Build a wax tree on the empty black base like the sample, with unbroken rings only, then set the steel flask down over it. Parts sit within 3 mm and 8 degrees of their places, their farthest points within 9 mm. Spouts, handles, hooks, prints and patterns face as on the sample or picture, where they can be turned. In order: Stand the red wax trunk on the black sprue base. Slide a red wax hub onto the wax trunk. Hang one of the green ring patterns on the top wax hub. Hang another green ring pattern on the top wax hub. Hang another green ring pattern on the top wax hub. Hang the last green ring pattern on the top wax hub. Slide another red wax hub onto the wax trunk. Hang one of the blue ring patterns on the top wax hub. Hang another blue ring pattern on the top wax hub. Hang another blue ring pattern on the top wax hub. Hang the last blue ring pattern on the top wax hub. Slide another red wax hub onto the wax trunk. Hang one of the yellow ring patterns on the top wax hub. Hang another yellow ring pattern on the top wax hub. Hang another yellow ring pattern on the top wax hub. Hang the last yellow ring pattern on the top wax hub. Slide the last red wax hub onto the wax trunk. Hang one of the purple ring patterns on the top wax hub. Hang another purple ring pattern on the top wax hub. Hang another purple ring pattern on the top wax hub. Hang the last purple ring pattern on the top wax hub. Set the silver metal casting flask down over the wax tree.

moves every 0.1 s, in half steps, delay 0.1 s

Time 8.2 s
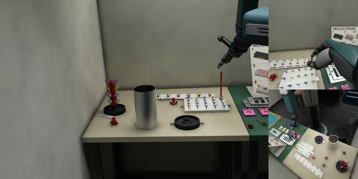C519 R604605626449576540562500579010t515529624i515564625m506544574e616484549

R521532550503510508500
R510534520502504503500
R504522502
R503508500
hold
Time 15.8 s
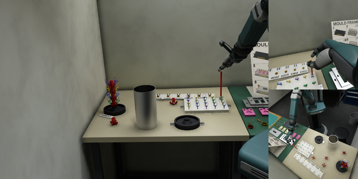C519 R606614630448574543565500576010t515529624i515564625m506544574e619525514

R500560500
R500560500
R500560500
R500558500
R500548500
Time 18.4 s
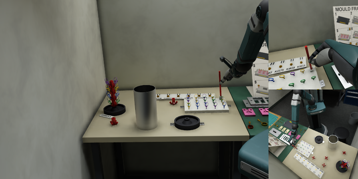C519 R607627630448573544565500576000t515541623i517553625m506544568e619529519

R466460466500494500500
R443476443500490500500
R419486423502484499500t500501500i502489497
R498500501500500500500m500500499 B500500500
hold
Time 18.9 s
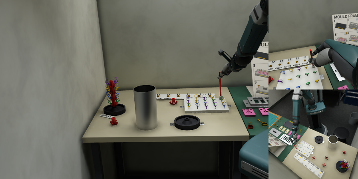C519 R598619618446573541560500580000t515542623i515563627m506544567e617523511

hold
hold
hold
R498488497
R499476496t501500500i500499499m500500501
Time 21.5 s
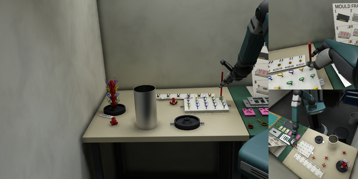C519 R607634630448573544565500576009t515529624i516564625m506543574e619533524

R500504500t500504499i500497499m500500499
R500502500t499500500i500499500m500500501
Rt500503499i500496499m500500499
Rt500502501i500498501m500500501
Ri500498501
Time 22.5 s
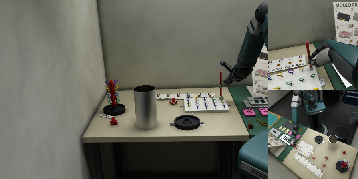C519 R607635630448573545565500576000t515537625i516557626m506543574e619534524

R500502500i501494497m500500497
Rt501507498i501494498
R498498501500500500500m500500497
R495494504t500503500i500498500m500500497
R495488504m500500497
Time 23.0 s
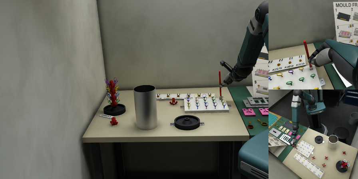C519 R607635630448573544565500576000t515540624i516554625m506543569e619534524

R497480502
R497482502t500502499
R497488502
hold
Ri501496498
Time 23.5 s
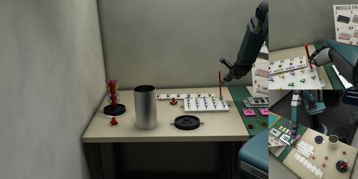C519 R607632631448573544565500576000t515540624i516553625m506543568e619532523

Rt501503499m500501499
R497500500500500500500
Rm500500499
R498500501499498498500t500501500i500498500
R498502501497494492500t500499500i500499500m500500501
R498504501490488485500t500497500i500502500m500500501
R497506502484482477500t500496500i500504500
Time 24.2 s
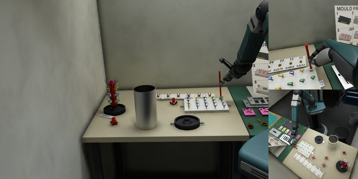C519 R607632630451577540562499579000t515539624i516554625m506544568e619532523

R495508507481476472500t500492500i499509500m500500502
R492510509481472472500t500492501i498510500m500500502
R492508509483476475500i498510500m500500502
R493504508488482481500i499504500m500500502
R495502504494488489500i500499500m500500502
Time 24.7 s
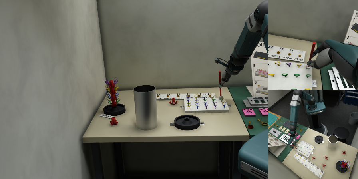C519 R606635631463591518544500590009t515530625i515566625m506544571e618534525

Ri500498500m500500502
Rm500500502
hold
Rm500500502
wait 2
Rt500503499i500499500
R498500501t501506498i501496499m500500498
Rt500506500i500496500m499500500
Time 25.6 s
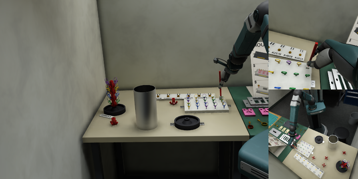C519 R605635632464592517542500591007t515531624i515564625m507544574e618535525

Rt500503500
Rt500502501i500498501m500500501
Rt500503500i500496500
Rt500504500i501495500
Rt500505500i501495500
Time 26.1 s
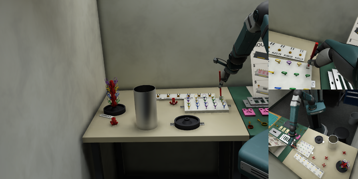C519 R605635632464592517542500591000t515537624i516559626m506544574e618535525

Rt500502499i500498499
Rt501505498i501495498m500500498
Rm500500497
Rt501506498i501494498m500500497
Rm500500497
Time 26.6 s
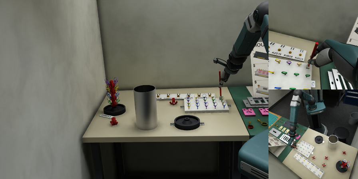C519 R605635632464592517542500591000t515538624i516557625m506544572e618535525

Rm500500497
R503496498m500500497
R505492496
R505484496
R502482499m500500498
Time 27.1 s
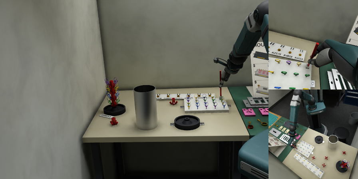C519 R606633631465592517543500591000t516538624i516557625m507544568e618534524

R500488500
hold
hold
R500488500
R500474500
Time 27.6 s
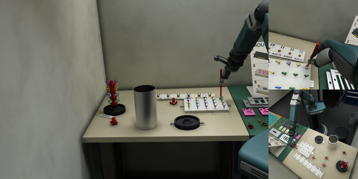C519 R606631631465592517543500591000t516538624i516557625m507544566e618533523

R500460500
R496454495
R487456480
R472464461500498503500
R455476436502496506500
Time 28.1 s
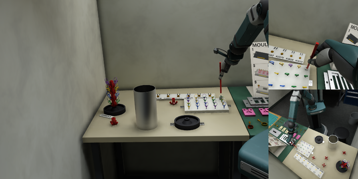C519 R603621627464592517542500591000t516538624i516557625m507544566e618527516

R439488416503496508500
R430496405505494509500
R428498402505492509500
R426498400502492509500
R423500400502490509500
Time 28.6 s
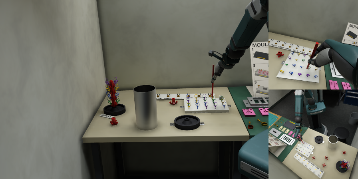C519 R587619604456588518537499593000t516538624i516557625m507544566e614517500

R425502401502488509500
R425504401503488510500
R423504403501486512500
R426506406500486510500
R439516423499488508500
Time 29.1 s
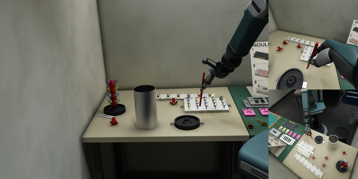C519 R569620579447583515527499596000t516538624i516557625m507544566e612513487

R454528445501490507500
R471536470
R484538487
R492534496498498501500
R492530499
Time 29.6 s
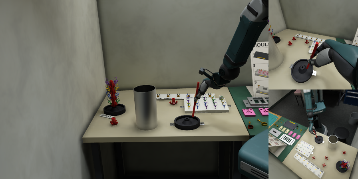C519 R562628571444582513522500597000t516538624i516557625m507544566e608514490

R486516501500498503500
R478504502502500506500
R473500501503502513500
R470500501504504515500
R474498500504504515500
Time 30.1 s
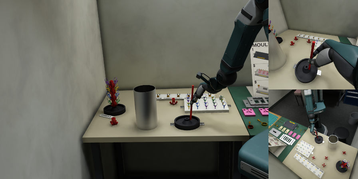C519 R556630571438577515523500597000t516538624i516557625m507544566e605516494

R482496499503504513500
R496490498
R504484499500502503500
R501484502498502501500
R492492506496502501500
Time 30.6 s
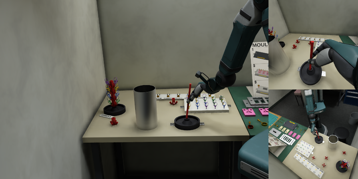C519 R555627571434573517526501597000t516538624i516557625m507544566e605516493

R487496510496502501500
R491498507496500501500
R495498504
hold
hold
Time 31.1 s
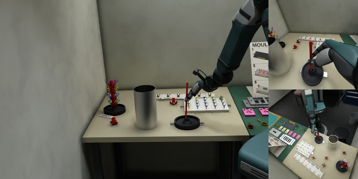C519 R552627573434573515526504596000t516538624i516557625m507544566e605516493

hold
R502502499502498499500
R502504499505496496500
R502506499506496495500
R503506500506496495500
R503506500
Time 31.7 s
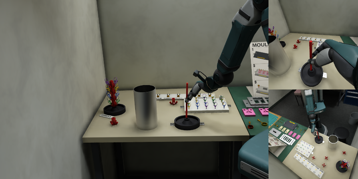C519 R553628573435575516524500597000t516538624i516557625m507544566e605516494

R502506499
R499506498
R500506500
R500506500
R500504500
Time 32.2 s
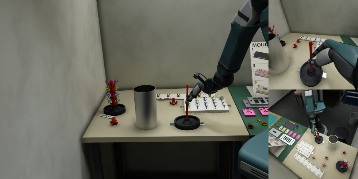C519 R553629573436575516523499597000t516538624i516557625m507544566e604517496

hold
R500502500
hold
hold
R499502498t500515495i502486495m500500501
R497504500500498500500t502528487i505473487
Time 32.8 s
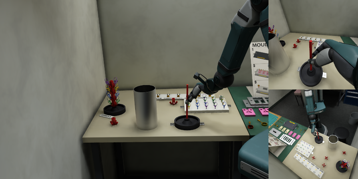C519 R553629573436575516523499597000t516538624i516557625m507544566e604517496

R496504501t505540477i508462476m500500499
R496506501500498497500m500500497
R497510500i508462476
R499514498m500501498
R500518500
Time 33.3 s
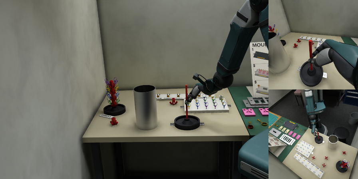C519 R552631572436575516522498598000t516541624i517556625m507545564e603517497

R500520500
R500522500
R500524500
R500524500
R500522500
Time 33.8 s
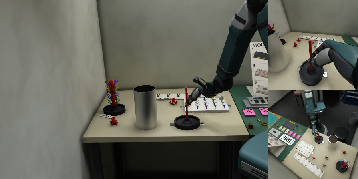C519 R552634572436575516522498598000t516541623i517556625m507545564e601519500

R500518500
hold
hold
hold
hold
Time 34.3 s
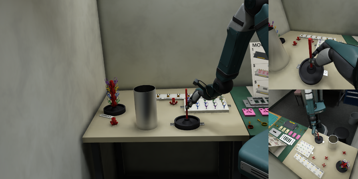C519 R552636572436575516522498598000t514541623i517556625m507545564e601520501

R500502500t507532483i507467481m500500499
R500500500t505522490i504476489
Rt501508497i501492497
R500500503t500499500i500501500m500500501
Rt500497500i500503500m500500501
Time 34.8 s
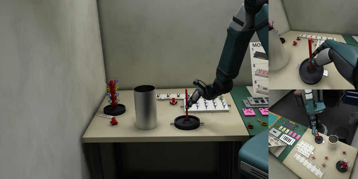C519 R552636572436575515522499598000t514539624i516557625m507545563e601520501

Rt500496500i500505500
R500500500t501492500i499507500m500499505
Ri499504500m500500504
Ri499501500m500499506
R503498500m499500504
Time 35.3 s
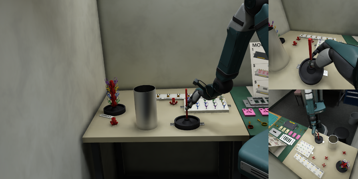C519 R552636572436575515522499598008t515531624i516564625m507545568e601520501

R513490497500502500500m500500502
R525480493500504500500t500500501m500500502
R538472490500508500500m500500502
R543468497500508500500
R529476523500508500500m500500502
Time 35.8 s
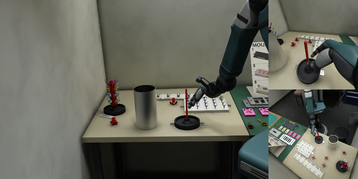C519 R558631571437575518526499597008t515530625i515563625m506544572e606516495

R508486555499506498500t501496500i500504500
R477502590
R451510612499500498500t500496500i500504500m500500501
R429516620498496497500
R415514615498494497500
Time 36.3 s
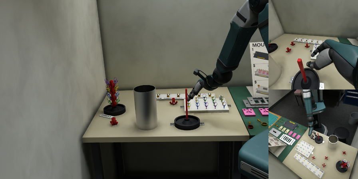C519 R554630591438576519528500596014t515526625i515567625m507544574e601523507

R407514612499492498500
R403516610499494498500
R402518611497494500500
R404518611500494500500
R404518611500494500500
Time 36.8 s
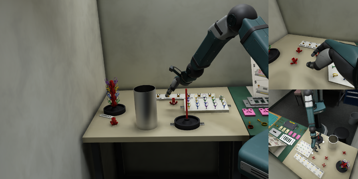C519 R529634619439578512522502597015t515526625i515568625m507544574e589543524

R406520607500496500500
R421528590500496500500
R441536567500498500500
R466540537
R487538516501500502500
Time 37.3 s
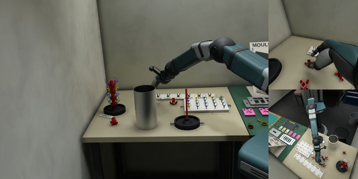C519 R510641641439579509519504598015t515526625i515568625m507544574e580572536

R497524502
hold
hold
hold
R501508502
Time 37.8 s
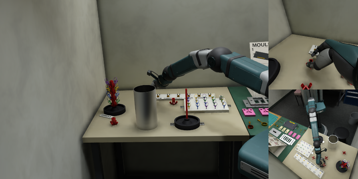C519 R509646642439578509519503598015t515526625i515568625m507544574e579575536

R501518502
R501522502
R500520500t500503500
R500512500t500507499i500496499m500500499
R500506500t500504500i500496500m500499500
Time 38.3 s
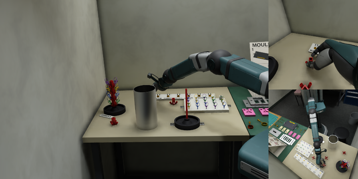C519 R509650642439578509519503598012t515528625i515567625m507544574e579578537

Rt500503499i500497500
R502502499t500501500i500498500
R502502499498502501500t500503499
Rt500504499i500496499m500500497
R500502500498504504500t500499500i499500500m500501500
